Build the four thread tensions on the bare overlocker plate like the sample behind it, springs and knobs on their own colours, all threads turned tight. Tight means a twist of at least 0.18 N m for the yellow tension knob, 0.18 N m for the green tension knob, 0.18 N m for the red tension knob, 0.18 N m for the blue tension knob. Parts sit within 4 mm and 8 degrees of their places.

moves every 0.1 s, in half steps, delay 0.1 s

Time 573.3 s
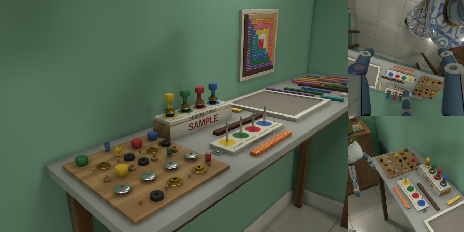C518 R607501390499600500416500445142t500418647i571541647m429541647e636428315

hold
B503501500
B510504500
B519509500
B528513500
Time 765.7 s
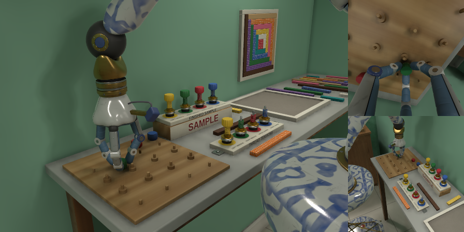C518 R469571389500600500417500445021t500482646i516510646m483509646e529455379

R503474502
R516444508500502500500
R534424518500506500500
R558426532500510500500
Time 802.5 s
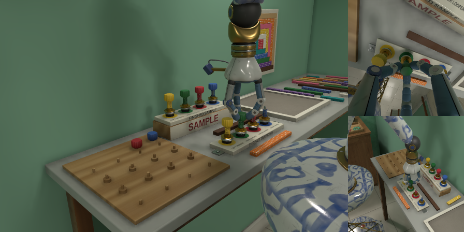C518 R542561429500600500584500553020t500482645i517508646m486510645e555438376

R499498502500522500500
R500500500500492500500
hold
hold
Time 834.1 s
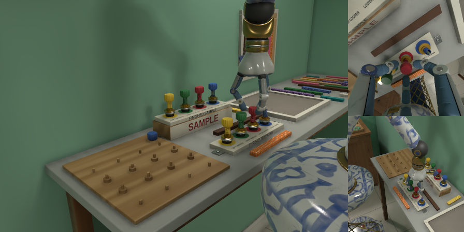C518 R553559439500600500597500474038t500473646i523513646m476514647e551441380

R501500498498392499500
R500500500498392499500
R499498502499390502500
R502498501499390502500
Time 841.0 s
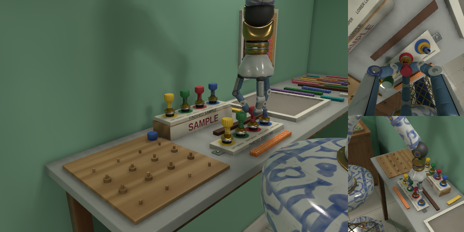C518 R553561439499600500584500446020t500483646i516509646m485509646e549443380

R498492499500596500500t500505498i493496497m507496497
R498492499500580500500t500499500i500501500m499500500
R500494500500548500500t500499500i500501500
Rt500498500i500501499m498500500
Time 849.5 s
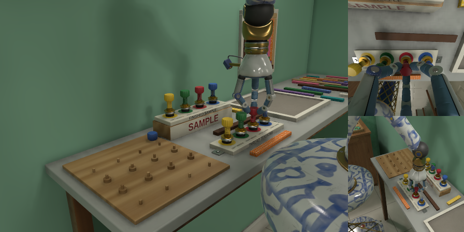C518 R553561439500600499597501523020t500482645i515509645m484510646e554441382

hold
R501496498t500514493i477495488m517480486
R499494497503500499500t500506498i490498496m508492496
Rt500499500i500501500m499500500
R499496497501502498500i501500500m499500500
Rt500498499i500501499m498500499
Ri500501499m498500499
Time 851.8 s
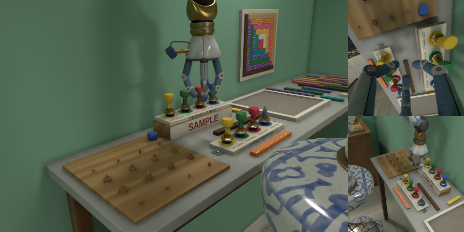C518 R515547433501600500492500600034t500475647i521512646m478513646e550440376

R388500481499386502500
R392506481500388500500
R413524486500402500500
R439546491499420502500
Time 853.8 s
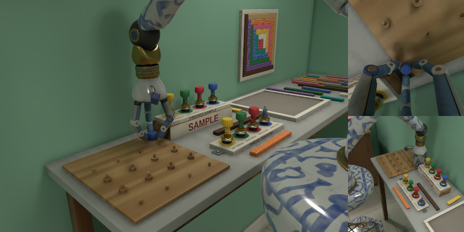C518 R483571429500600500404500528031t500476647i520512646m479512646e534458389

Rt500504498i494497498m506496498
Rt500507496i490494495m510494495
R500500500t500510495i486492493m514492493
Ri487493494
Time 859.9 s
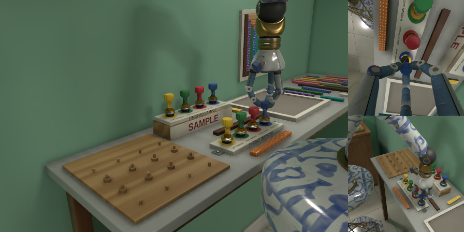C518 R563559450500600500466500594020t500482646i517508645m485509645e568442389

R499500502500608500500
R499500502501608498500
R499498502503610499500
R499498502503610499500
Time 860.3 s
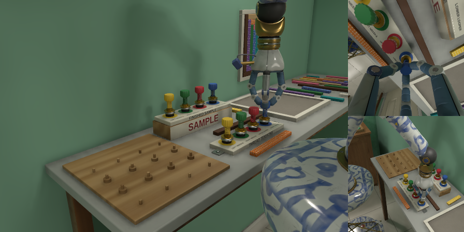C518 R563559450500600500542500591020t500482646i516508645m485509645e562443389

R499500502502610501500
R501500503500610500500
R501498503501610498500
R499498502501610498500
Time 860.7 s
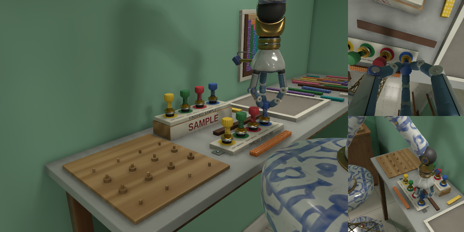C518 R563559450500600500594500534020t500482646i516508645m484509645e556444388

R499498502503610499500
R499498502501610498500
R499498502501610498500
R501498503500610500500
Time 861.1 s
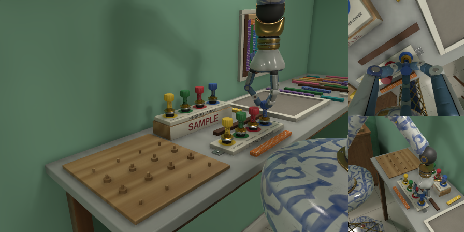C518 R563559450500600500590500457020t500483646i516509645m484509645e549447387

R502498501502610501500
R500498500501608498500t500514493i481490489m517488489
R499498502501596498500t500505498i493496497m506496497e459524497
R499498502500580500500t500499500i500501500m499500500
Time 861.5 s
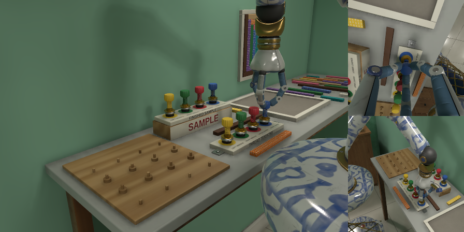C518 R563559450500600500535500406020t500482646i517509645m484509646e542450387

R500498500500548500500i501500500m499500500
Rt500498500i501500499m498500500
Rt500498500i501501499m498500500
Rt500494500i503503500m495502500
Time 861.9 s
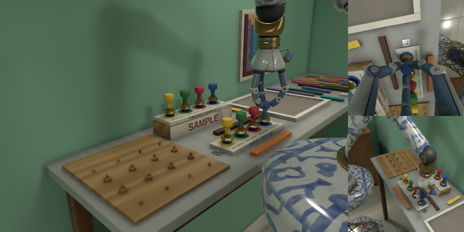C518 R563559450500600500506500400025t500480646i519510646m482511646e538453386

Rt500494500i504504500
R500500500500494500500i503503501
R500500500500466500500t500498501i502501501
R501498498500436500500t500499501
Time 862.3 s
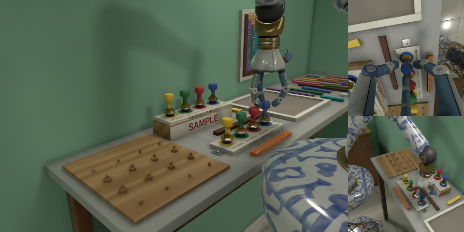C518 R563559450500600500511500401036t500474646i523513646m478513646e538453386

R501498498500412500500m499501500
R501498498498398499500t500499500
R500498500498392499500
R500498500500390500500
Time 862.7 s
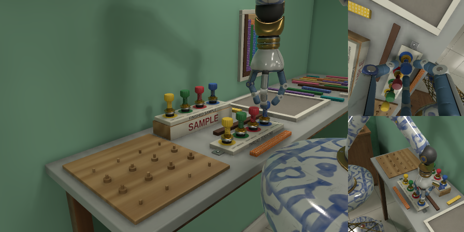C518 R563559450501600500568499427037t500473647i523513647m477513646e543449386

R500498500499390502500
R501500498499390502500
R500500500500390500500
R500500500500390500500
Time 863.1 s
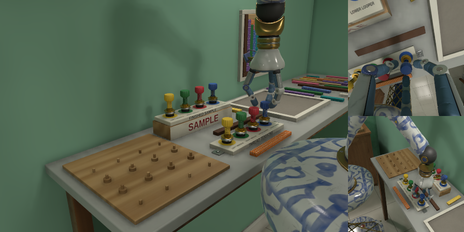C518 R563559450500600500600500497038t500473647i523513647m477514646e551446387

R500500500500392500500
R502500501497392501500
R501500498497390501500
R500500500499390502500
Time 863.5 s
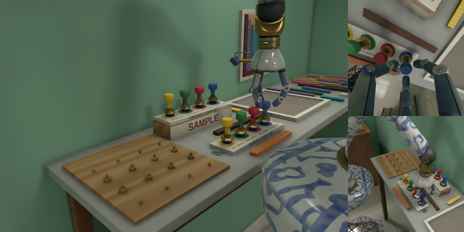C518 R563559450500600500573500569038t500473647i523513647m477514646e558444388

R500498500500390500500
R500500500500390500500
R500500500499392502500
R502500501497392501500
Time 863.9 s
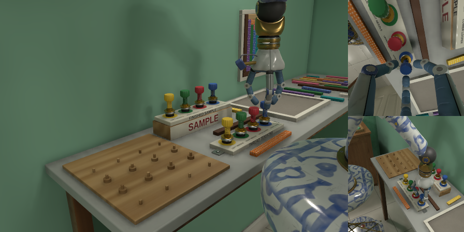C518 R563559450500600501502499600038t500473647i523513647m477514646e564442388

R502500501498390499500
R500500500500390500500
R500498500499390502500
R500498500499390502500
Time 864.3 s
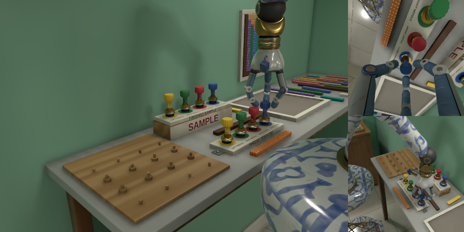C518 R563559450500600500431500572038t500473647i523513647m477514646e570442389

R500500500500392500500
R500500500500392500500
R501500498500390500500
R500500500498390499500
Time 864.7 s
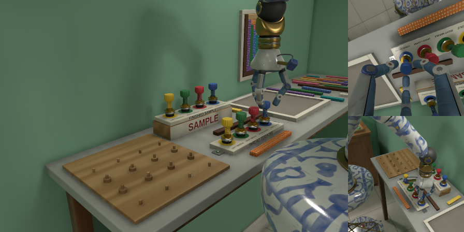C518 R563559450500600500400500502038t500473647i523513647m477514646e576442390

R500500500498390499500
R500500500499392502500
R501500498499392502500
R500500500500390500500
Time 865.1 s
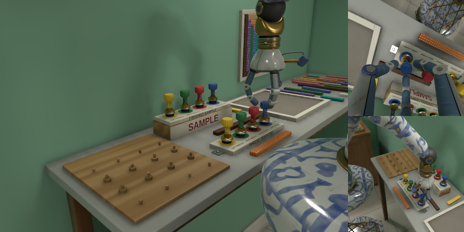C518 R563559450500600500428500431038t500473647i523513647m477514646e581442391

R500502500500390500500
R500504500500394500500t500504500i497499500m502499500
R500504500500406500500t500509500i492496500m507496500e517506507
R500504500500424500500t500512500i489494500m509494500
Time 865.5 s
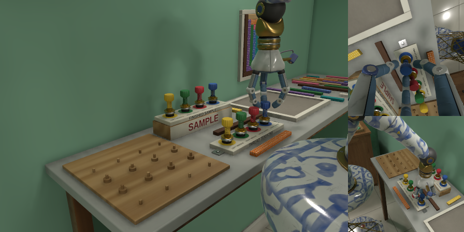C518 R563559450500600500497500400035t500475647i522513647m478513646e587444393

R500502500500456500500t500506500i495497500m509495500
R501502498499484502500t500500499i499499499m501499500e512506503
Rt500509495i489493493m510495494
Rt500518491i479487487m520490488
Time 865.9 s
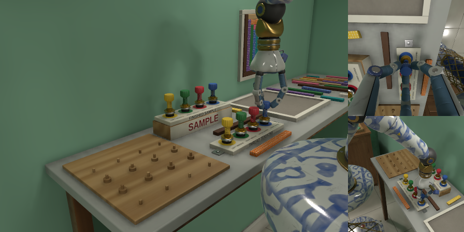C518 R563560450500600500524500403023t500480647i517510647m482509647e589444393

R500500500500508500500t500517492i481488489m519491489
R500498500501534498500i482488490
R500498500501564498500
R500498500500588500500
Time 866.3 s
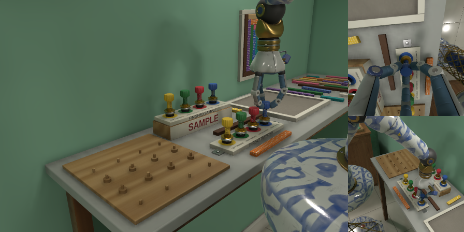C518 R563560450500600500508500400020t500482646i516509646m484509646e589445393

R501498498500602500500t500516492i480488488m518490489
R501498498500608500500t500518491i477486486m520488488
R501498498500610500500t500520489i475485483m523487485
R500496500500610500500t500521489i474484483m524487485
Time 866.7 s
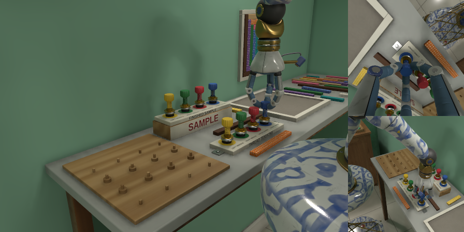C518 R563560450500600500432500426020t500482646i515509646m484509646e582443392

R500496500500610500500i475484483
R500496500501610498500m524487484
R500496500501610498500
R498496499500610500500
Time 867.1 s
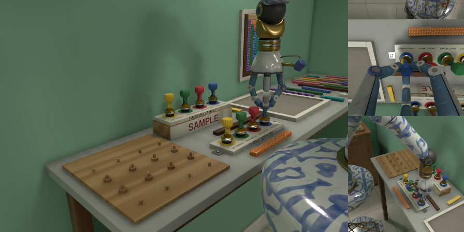C518 R564560450500600500400500496019t500483646i516509646m485510645e577443391

R498496499500610500500
R498496499500610500500
R498496499503610499500
R500496500503610499500
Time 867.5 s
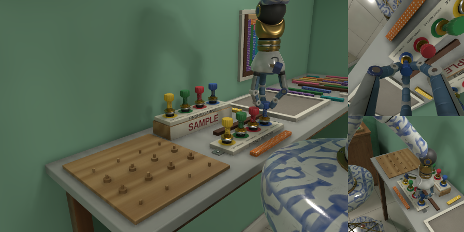C518 R564560450500600500421500561019t500483646i516509646m485509645e572443391

R500496500500608500500i474485482m523486485
R500496500500608500500
R500496500502610501500
R500496500503610499500
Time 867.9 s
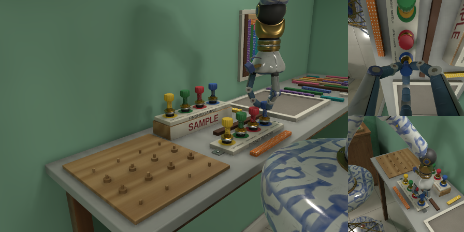C518 R564560450500600500486500599019t500483646i516509646m485509645e567443390

R499496502501610498500
R499496502500610500500
R500496500502610501500
R500496500503610499500
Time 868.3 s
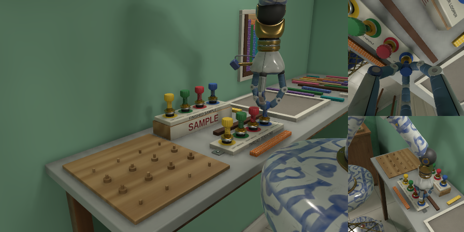C518 R563560450500600500568500573019t500482646i516509646m485509646e560444389

R500494500501610498500
R500494500501610498500
R500494500500610500500
R500494500500608500500
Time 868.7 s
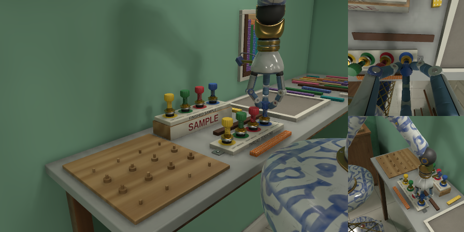C518 R563560450500600500599500513019t500483646i516509646m485509646e554445388

R500494500501608498500
R500494500501610498500
R500494500501610498500
R500494500501610498500
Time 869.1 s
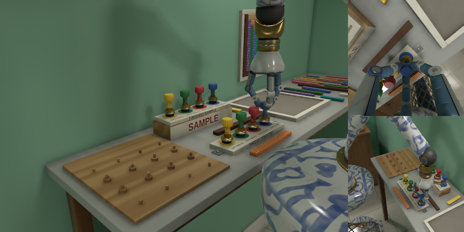C518 R563561450500600499579500439019t500483646i516509646m485509646e548448388

R500494500501606498500t500515493i481488489m517489490
R500494500501596498500t500504498i494496497m505497498
R500494500500576500500t500499500i501500500m499500500
R500496500500544500500t500499500m499500500
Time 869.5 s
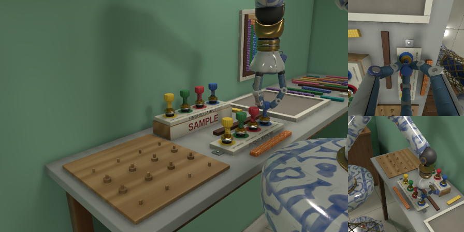C518 R563560450500600500519500402022t500482646i517509647m484510646e541452387

R501496498t500499499i500501499m498500499
Rt500498499i500501499m498501499
Rt500494500i504503499m494503500
Rt500493500i505503500
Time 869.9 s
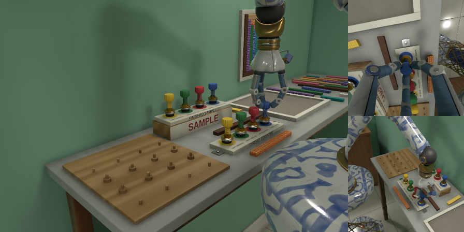C518 R563560450500600500507500400026t500479646i519511647m482511645e539452387

R500500500500490500500m496502501
R500498500500464500500t500498500
R500496500500434500500
R501496498500410500500e523484498
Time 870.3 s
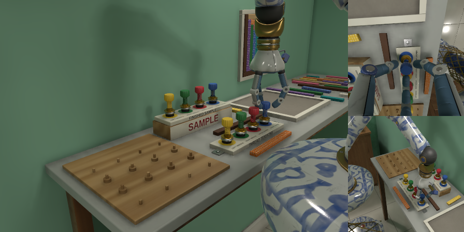C518 R563560450500600500523500403037t500473646i523513647m477513646e540452387

R501496498500396500500
R500498500500392500500
R500498500500390500500
R500500500500390500500
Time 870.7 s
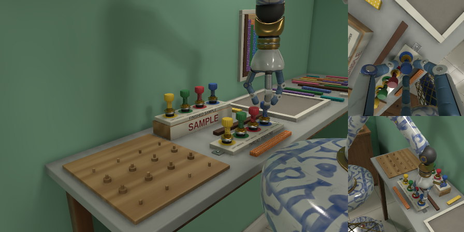C518 R563559450500600500583500444037t500473646i523513647m477513646e546448386

R500500500498390499500
R501500498497390501500
R500498500499392502500
R500500500499392502500
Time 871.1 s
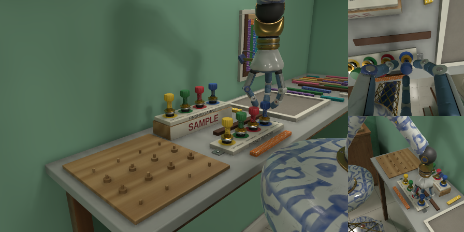C518 R563559450500600500598500519037t500473646i523513647m477513646e553445387

R500500500500390500500
R502500501500390500500
R500498500500390500500
R500498500497392501500
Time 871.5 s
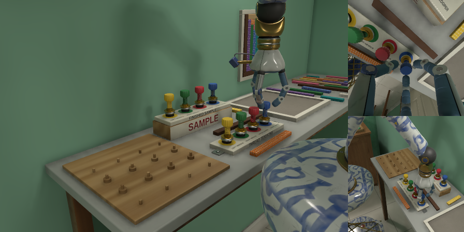C518 R563559450500600501556499583037t500473646i523513647m477513646e560443388

R501500498497392501500
R503500499499390502500
R500500500500390500500
R500500500500390500500
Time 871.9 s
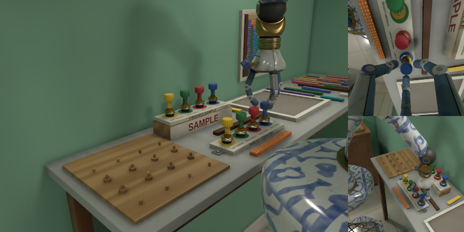C518 R564559450500600500480500598037t500473646i523513647m477513646e566442389

R500500500500390500500
R500500500499392502500
R500500500497392501500
R500500500498390499500
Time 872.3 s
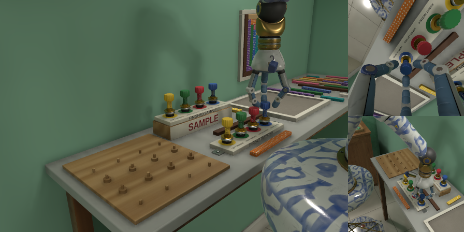C518 R563559450499600500417499556037t500473646i523513647m477513646e572442389

R500500500500390500500
R500500500500390500500
R500500500499390502500
R500500500499392502500
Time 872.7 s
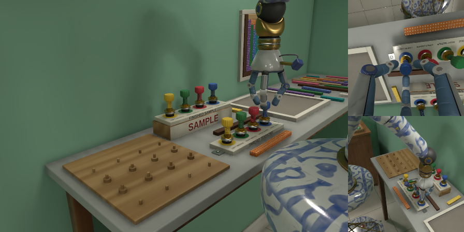C518 R563559450500600500402500480037t500473646i523513647m477513646e577442391

R500500500500392500500
R500500500500390500500
R500500500498390499500
R503502499498390499500
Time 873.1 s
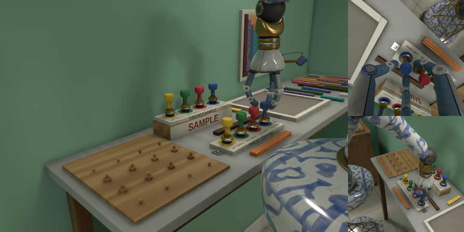C518 R563559450500600499453500412037t500473646i523513647m477513646e584443392

R500504500500394500500t500503500i496498500m503498500
R500504500499406502500t500509500i491495500m508495500
R500504500499428502500t500511500i489494500m510494500
R500502500500460500500t500502500i497499499m502499499
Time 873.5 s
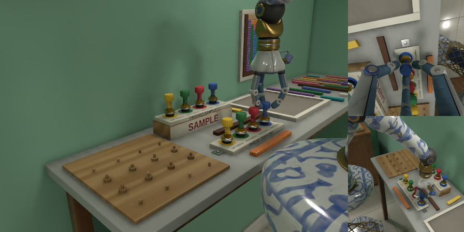C518 R563560450500600499513499401026t500479646i518510647m482511647e589444393

Rt500505497i491495495m508495495
Rt500513493i483489489m519490489
Rt500520489i475484483m526487484
Ri476485484
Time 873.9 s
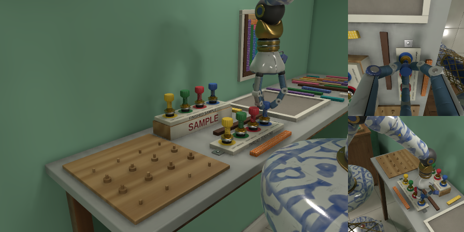C518 R563560450501600500524500403020t500481645i515509646m484508645e590445394

Rm524488485
R500494500t500518491i477485484
hold
Rm524489485
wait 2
